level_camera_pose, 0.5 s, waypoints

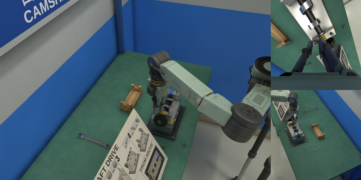R 76 794 771, 0 100 0, 58 0 -82, 19. Base. Camera 945, -2 67 74, 100 3 0
R519699443500600500558500418019 B500500500

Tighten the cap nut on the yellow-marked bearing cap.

R519698443500600500598500518019
